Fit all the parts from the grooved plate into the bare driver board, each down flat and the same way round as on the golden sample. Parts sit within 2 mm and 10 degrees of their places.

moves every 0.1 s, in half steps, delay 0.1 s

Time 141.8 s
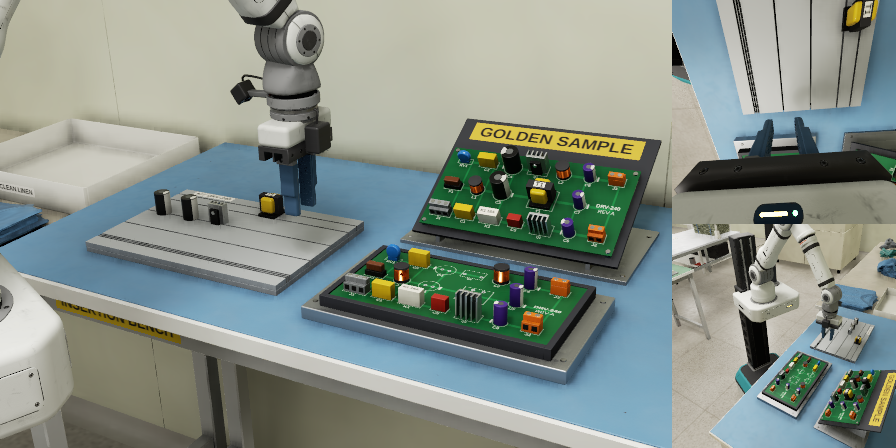C523 R480617540500600500551500586029e437488496

R424504578
R424502578
R426504579
R427508577
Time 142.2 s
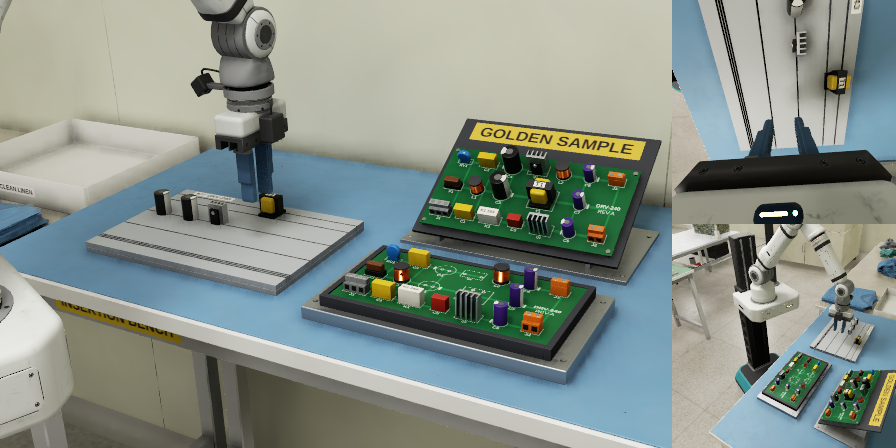C523 R464618557500600500551500586029e429490505

R436514569
R448520555500498500500
R464524538
R481524521
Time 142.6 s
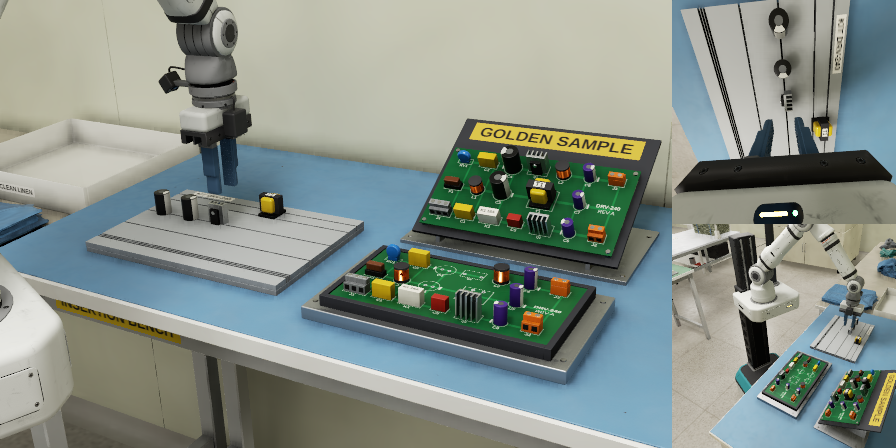C523 R450621571500600499551500586029e423494514

R492518509
hold
R498502499
hold
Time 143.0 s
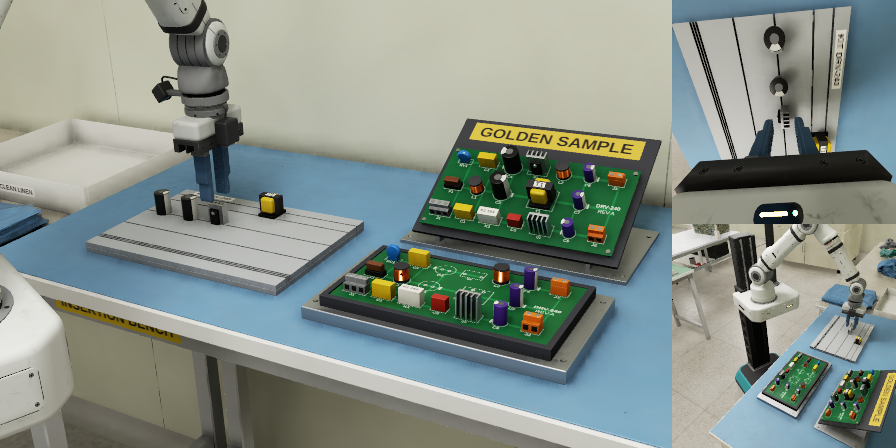C523 R448624574500600500550500586029e422497518

hold
R500512500
R500524500
R500532500
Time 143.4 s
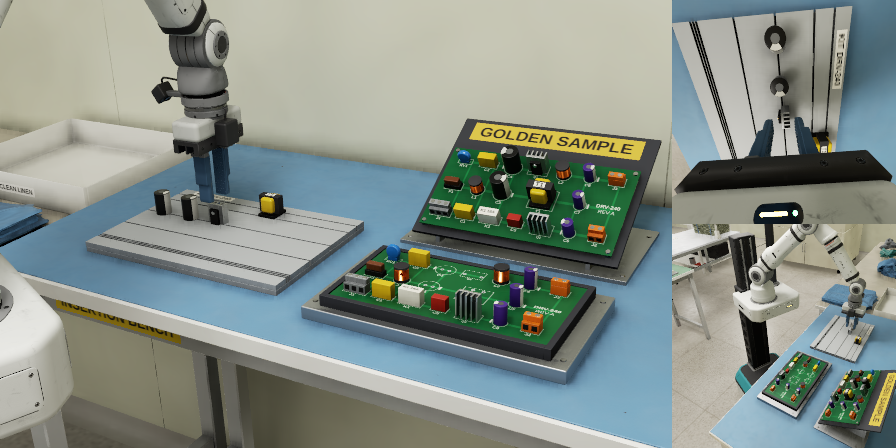C523 R448625574500600500550500586029e422497518

R500534500
R501530498
R500520500
hold
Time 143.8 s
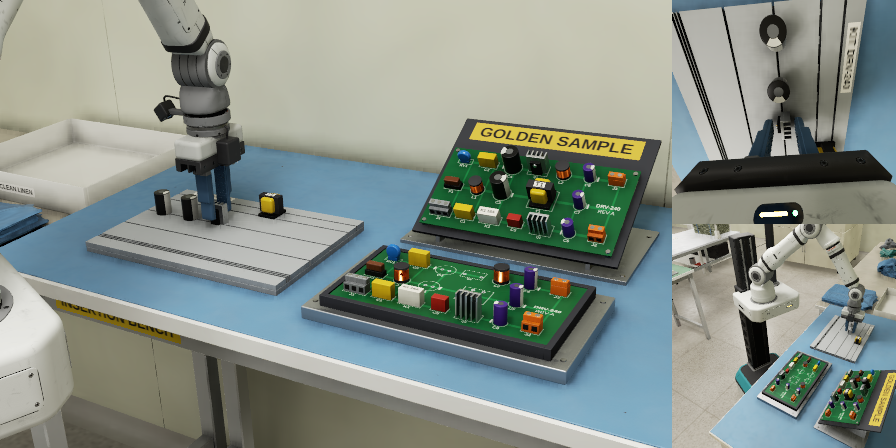C523 R448632574500600500550500586029e424501521

R498502499
R500500500500502500471
hold
R500500500
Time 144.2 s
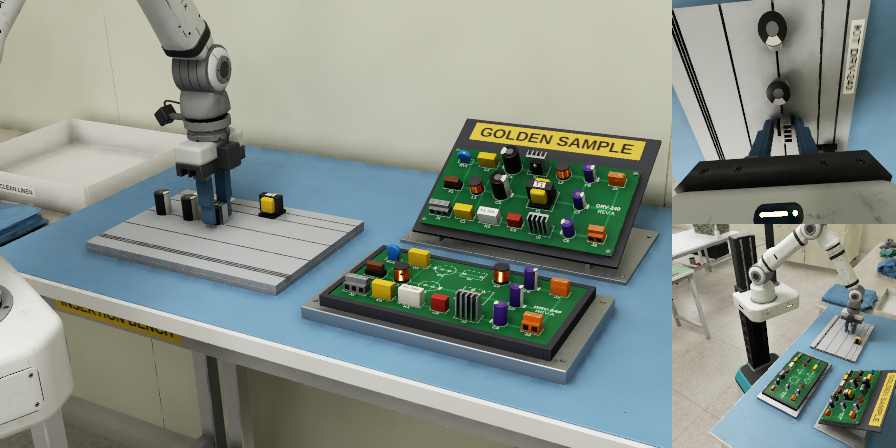C523 R448633574500600500551500586029e424502522

hold
hold
hold
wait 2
R500486500
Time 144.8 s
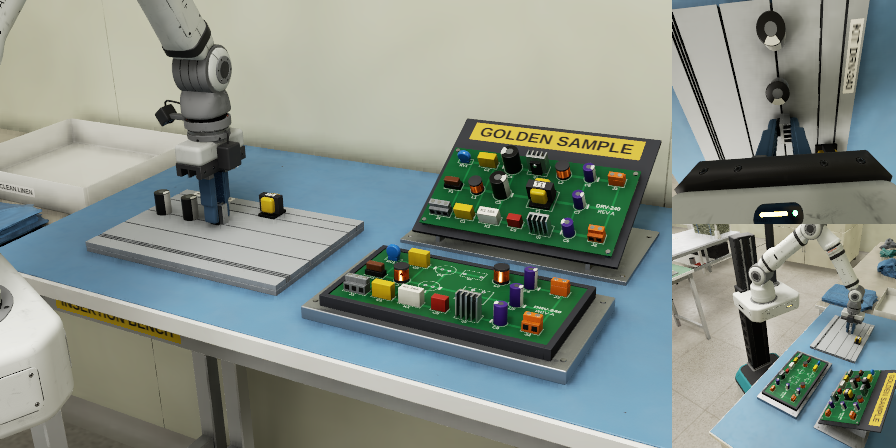C523 R448634574500600500551500586017e424502522

R501468498
R504446495
R510432490
R537436473
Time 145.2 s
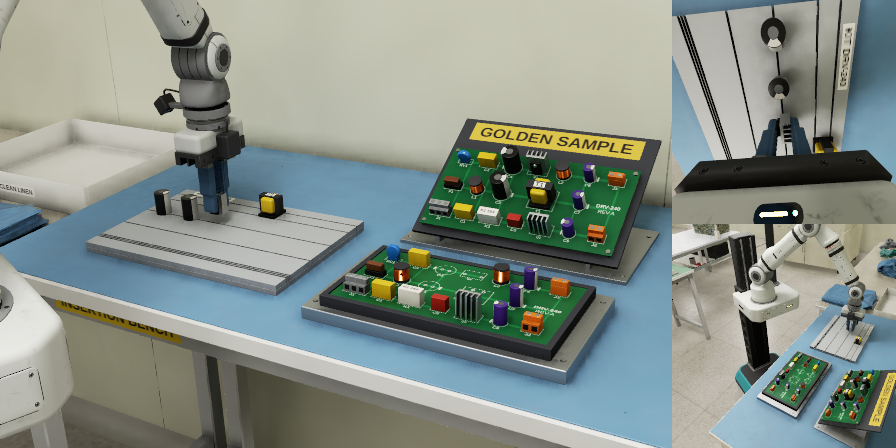C523 R448627574500600500551500586017e423498519

R568448454
R586466441
R590480436
R591490435500500500500
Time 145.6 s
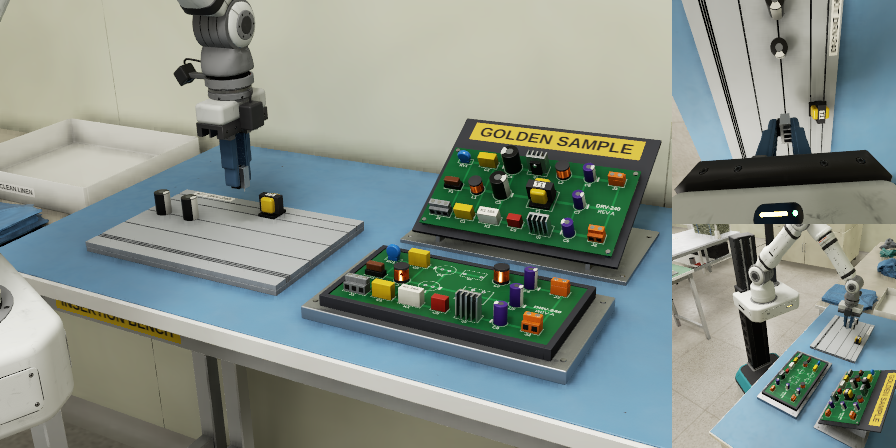C523 R460616565500600500551500586017e427492509

R594492435
R594492435
R593492436
R593492436
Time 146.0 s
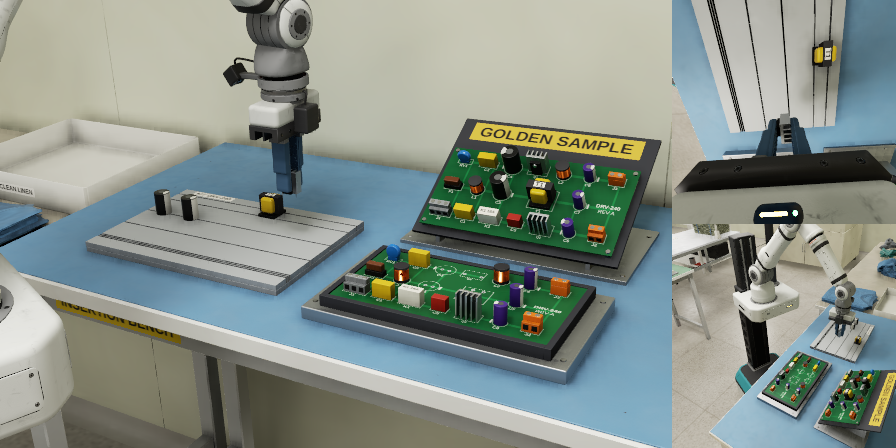C523 R480614551500600500551500586017e436491501

R592492433
R592492433500502500500
R591494435
R593494436
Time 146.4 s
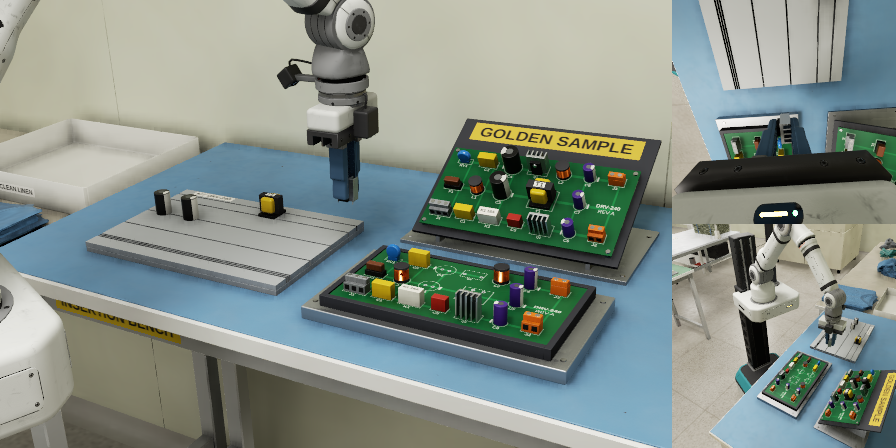C523 R500612537499600500551500586017e446493494

R594492435
R592494433
R591498435
R589512438
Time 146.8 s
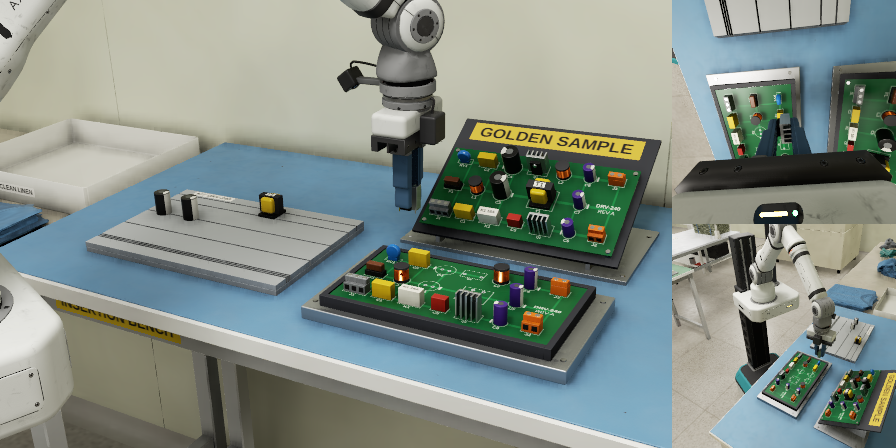C523 R521611523499600500552500586017e456497487

R581528445
R553548463
R525558482
R507550495
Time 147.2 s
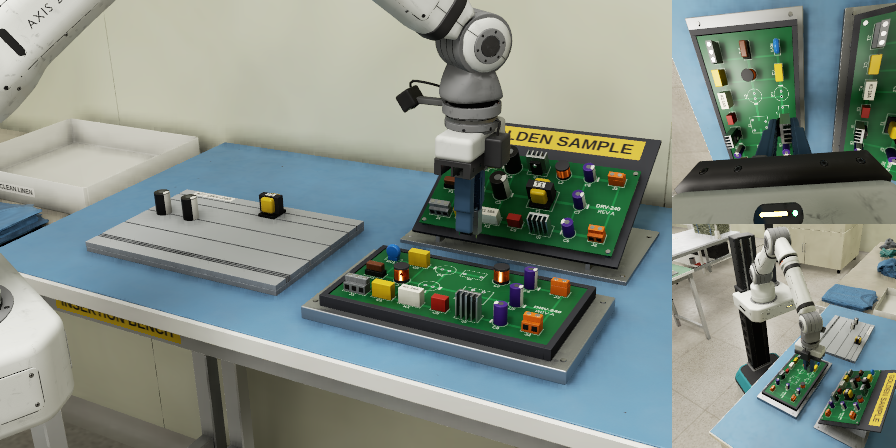C523 R537617512499600500552501586017e466506482

R500532500
R497516500
hold
hold
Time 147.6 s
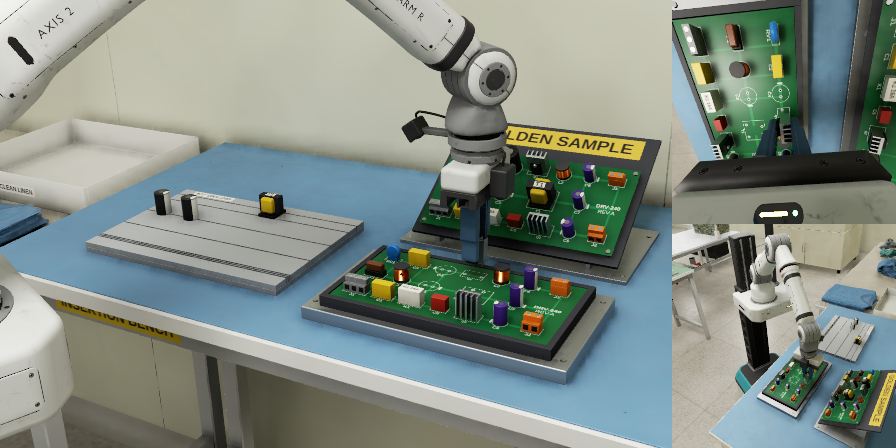C523 R538625512500600500552500586017e469511483

R500498500
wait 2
R501502496498502496500
R503506493496502492500
R502510494
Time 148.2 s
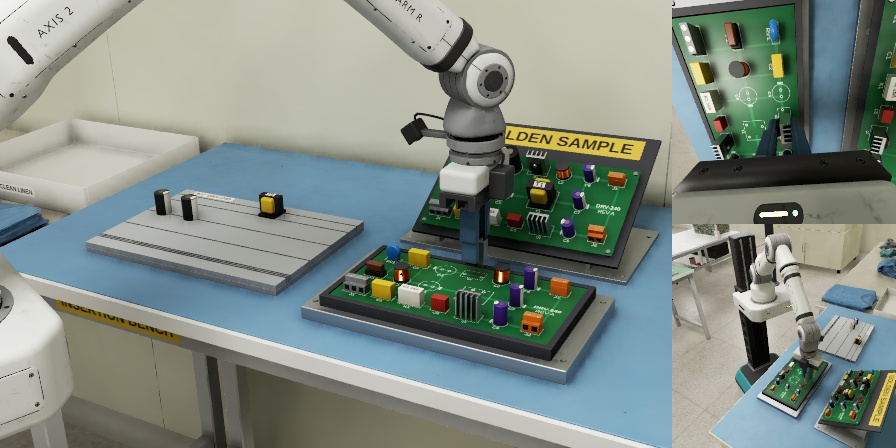C523 R538625511501600499552500585017e469510483

R500512497
R501514498498500499500
R500512500
hold
